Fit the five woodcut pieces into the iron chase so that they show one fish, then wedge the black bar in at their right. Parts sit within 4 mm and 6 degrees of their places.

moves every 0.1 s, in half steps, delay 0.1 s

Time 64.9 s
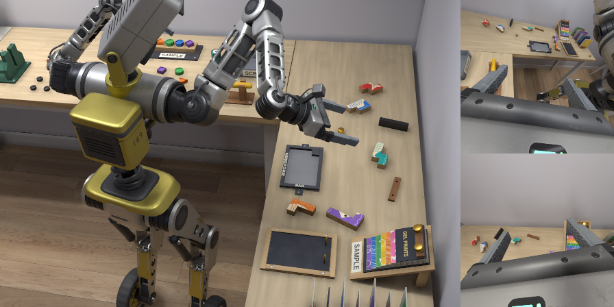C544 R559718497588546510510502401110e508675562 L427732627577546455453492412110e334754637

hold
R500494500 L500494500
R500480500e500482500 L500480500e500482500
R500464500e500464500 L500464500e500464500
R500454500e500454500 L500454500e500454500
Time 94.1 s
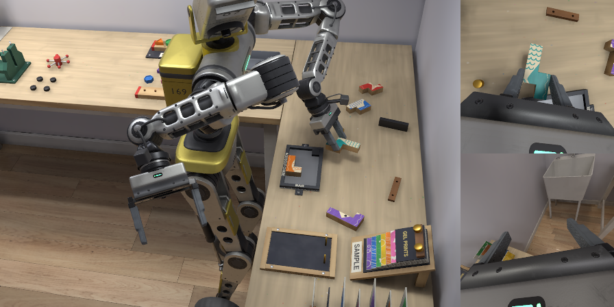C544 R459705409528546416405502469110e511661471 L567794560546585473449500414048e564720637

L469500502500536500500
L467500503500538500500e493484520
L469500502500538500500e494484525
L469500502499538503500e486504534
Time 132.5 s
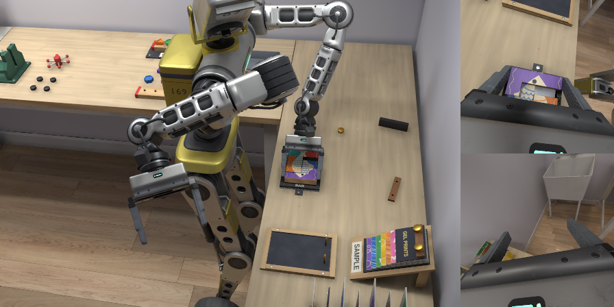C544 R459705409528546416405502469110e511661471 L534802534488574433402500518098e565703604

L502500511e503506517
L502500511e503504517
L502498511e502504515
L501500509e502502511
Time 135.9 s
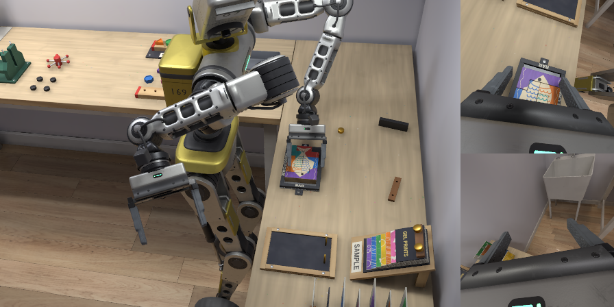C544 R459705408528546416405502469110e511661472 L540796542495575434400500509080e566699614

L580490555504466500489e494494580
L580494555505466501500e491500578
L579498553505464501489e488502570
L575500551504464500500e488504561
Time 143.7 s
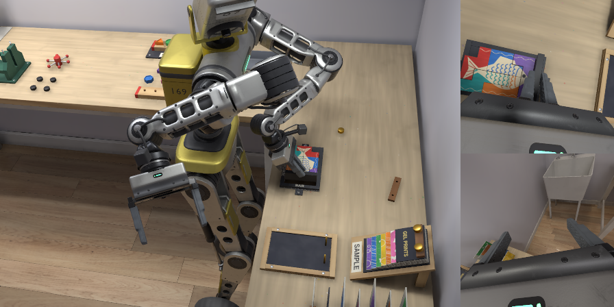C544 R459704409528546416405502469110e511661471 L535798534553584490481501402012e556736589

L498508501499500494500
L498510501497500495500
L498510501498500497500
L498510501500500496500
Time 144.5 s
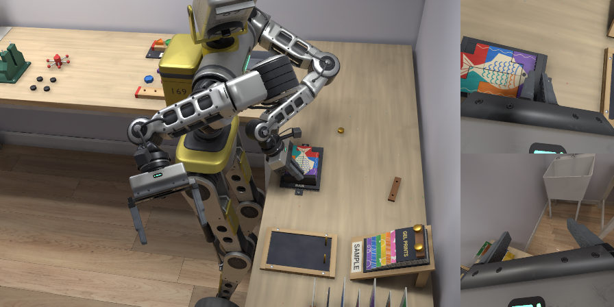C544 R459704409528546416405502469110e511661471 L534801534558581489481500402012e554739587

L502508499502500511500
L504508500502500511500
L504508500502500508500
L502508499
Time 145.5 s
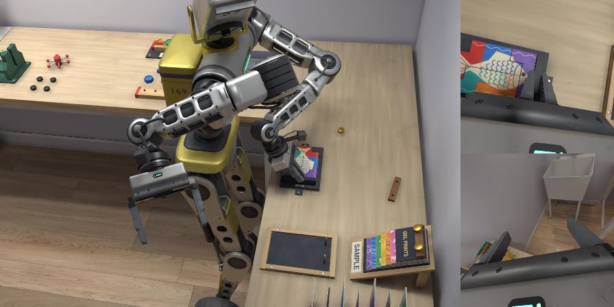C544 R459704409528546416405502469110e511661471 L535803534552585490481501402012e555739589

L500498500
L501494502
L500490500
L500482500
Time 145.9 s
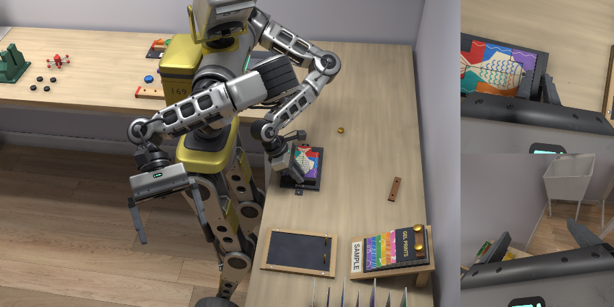C544 R459704409528546416405502469110e511661471 L534803534552585490481501402021e555739589

L500472500
L498458501
L492448502
L485442502
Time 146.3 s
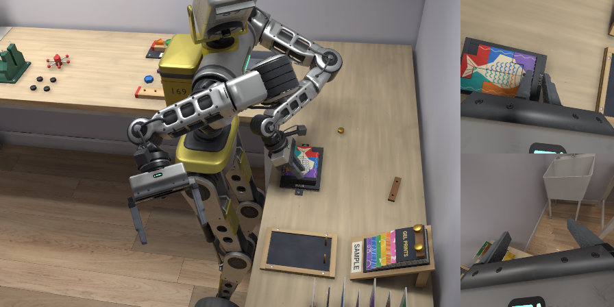C544 R459704409528546416405502469110e511661471 L534797534552585490481501402021e556736589

L479442503e503468482
L474450507e502454473
L474462507e499454471
L483480503e497468479
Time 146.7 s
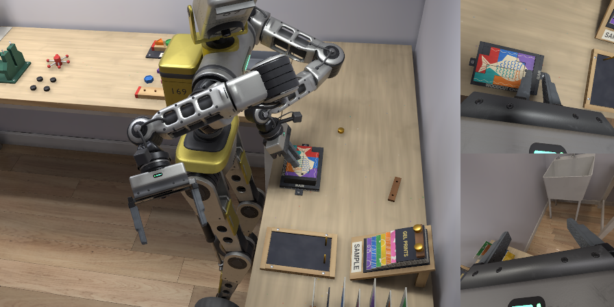C544 R459705409528546416405502469110e511661471 L530785535552585490481500402021e557729586

L493492500e500474488
hold
L500500500
hold
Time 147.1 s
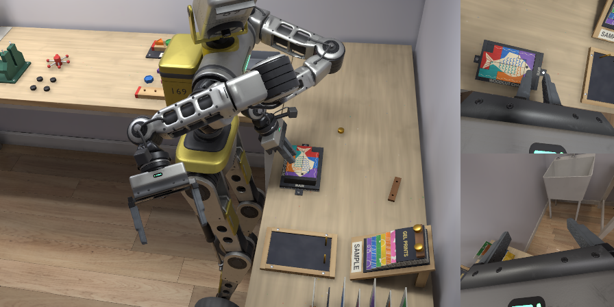C544 R459704409528546416405502469110e511661471 L528782535552585490481500402021e557724582

hold
hold
hold
hold
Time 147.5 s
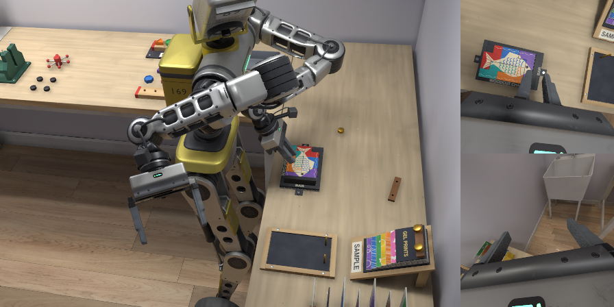C544 R459704409528546416405502469110e511661471 L528782535552585490481501402021e557724582

hold
hold
hold
hold
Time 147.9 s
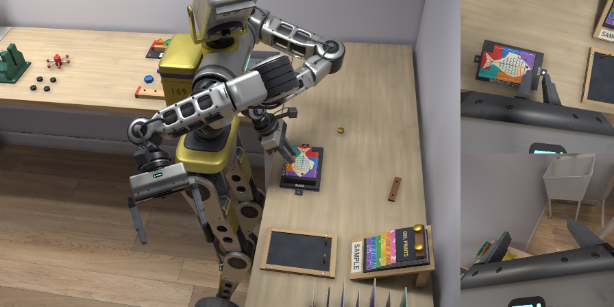C544 R459704409528546416405502469110e511661471 L528782535552585490481501402021e557724582

done
